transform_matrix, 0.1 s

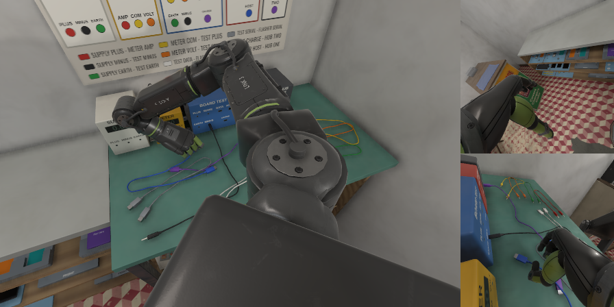R 362 -462 47, 1 -37 -93, -100 -3 0, 13, tips 17 27 106, 18 66 107, 6 43 73, -10 40 65, -21 39 59. L 332 326 258, 0 0 -100, -100 0 0, 96, tips 15 12 123, 21 -106 124, 4 -106 125, -13 -107 122, -28 -104 102. Base. Head -67 50. Camera 52 -71 574, 26 -60 -76, -92 -39 0
right matrix: 0.031 -0.999 0.009 0.362 -0.928 -0.032 -0.370 -0.462 0.370 0.003 -0.929 0.047; gripper: 0.013; thumb: 0.017 0.027 0.106; index: 0.018 0.066 0.107; middle: 0.006 0.043 0.073; ring: -0.010 0.040 0.065; little: -0.021 0.039 0.059
left matrix: -0.001 -1.000 -0.003 0.332 -1.000 0.001 -0.003 0.326 0.003 0.003 -1.000 0.258; gripper: 0.096; thumb: 0.015 0.012 0.123; index: 0.021 -0.106 0.124; middle: 0.004 -0.106 0.125; ring: -0.013 -0.107 0.122; little: -0.028 -0.104 0.102
base: 0.000 0.000 0.000
head: -1.166 0.864

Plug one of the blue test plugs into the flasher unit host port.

right matrix: -0.010 -1.000 -0.007 0.364 -0.899 0.012 -0.438 -0.468 0.438 0.002 -0.899 0.034; gripper: 0.009; thumb: 0.017 0.027 0.107; index: 0.018 0.065 0.107; middle: 0.006 0.043 0.074; ring: -0.010 0.040 0.066; little: -0.021 0.039 0.060
left matrix: -0.001 -1.000 -0.002 0.333 -1.000 0.001 -0.003 0.326 0.003 0.002 -1.000 0.258
